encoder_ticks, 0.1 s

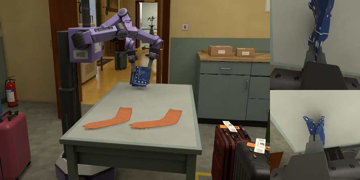R joints 106 -19 41 42 5 -98 75, 524 83 323, -26 1 -97, -6 -100 0, 2. L joints 133 20 40 126 -67 -49 97, 401 92 294, 16 -2 -99, -6 -100 1, 6. Torso joints 798. Base. Camera 624 -1976 682, -10 96 -26, 99 10 0
3258,1828,2511,2521,2105,932,2896,2,3564,2274,2498,3484,1281,1490,3149,6,798,0,0,2048

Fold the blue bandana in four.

3208,1794,2541,2445,2079,899,2926,0,3572,2304,2466,3509,1247,1501,3143,2,798,0,0,2048
